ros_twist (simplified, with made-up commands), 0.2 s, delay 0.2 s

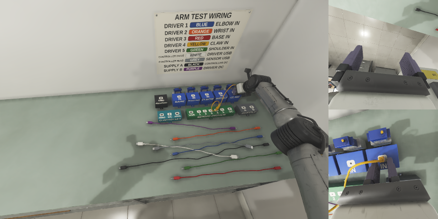R 730 -562 906, 51 -3 -86, -7 -100 0, 22. L 310 366 1218, 0 0 -100, 0 -100 0, 94. Base. Head -10 52. Camera 234 -13 1471, 61 -11 -79, -17 -98 0

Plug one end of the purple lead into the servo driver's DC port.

right_twist: {linear: {x: -0.049, y: 0.034, z: 0.082}, angular: {x: 0.00, y: 0.00, z: 0.00}}
right_gripper: {position: 0.022}
left_twist: {linear: {x: 0.000, y: 0.000, z: 0.000}, angular: {x: 0.00, y: 0.00, z: 0.00}}
left_gripper: {position: 0.094}
cmd_vel: {linear: {x: 0.000, y: 0.000}, angular: {z: 0.00}}
head: {pan: 0.00, tilt: 0.00}
